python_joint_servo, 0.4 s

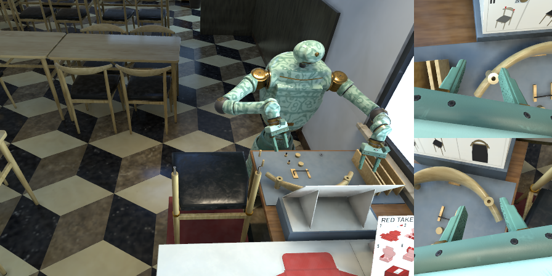R joints 81 50 -58 117 92 -93 -119, 566 -176 1009, 55 29 -78, 47 -88 0, 56. L joints 79 40 -53 86 97 -108 -125, 643 262 951, 37 -10 -92, -27 -96 0, 56. Torso joints 256. Base. Camera 1651 -620 1976, -76 5 -65, 2 100 5
right.servo_j([1.416, 0.871, -1.007, 2.043, 1.614, -1.627, -2.080])
right.gripper.move(0.056)
left.servo_j([1.379, 0.704, -0.927, 1.504, 1.697, -1.884, -2.186])
left.gripper.move(0.056)
torso.move(0.256)
base.move(0.000, 0.000, 0.000)

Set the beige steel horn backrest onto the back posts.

right.servo_j([1.482, 0.899, -1.005, 2.109, 1.647, -1.658, -2.022])
left.servo_j([1.426, 0.748, -0.928, 1.592, 1.742, -1.918, -2.123])
torso.move(0.214)
